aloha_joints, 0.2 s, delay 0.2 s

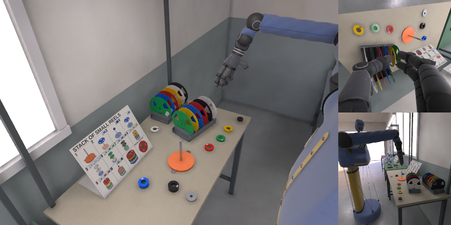R joints 73 90 -65 114 -73 19 43, 611 -544 363, 24 41 -88, 18 87 46, 11, tips 0 -18 177, 15 16 178, -15 16 178. Torso joints 839. Base. Camera 208 611 1040, 45 -68 -58, -85 -52 -4
[1.277, 1.569, -1.134, 1.994, -1.278, 0.326, 0.749, 0.07, 0.000, -0.018, 0.177, 0.015, 0.016, 0.178, -0.015, 0.016, 0.178, 0.839, 0.000, 0.000, 0.000]

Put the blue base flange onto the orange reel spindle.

[1.285, 1.495, -1.119, 2.005, -1.326, 0.229, 0.809, 0.07, 0.000, -0.017, 0.176, 0.015, 0.016, 0.178, -0.015, 0.016, 0.178, 0.839, 0.000, 0.000, 0.000]
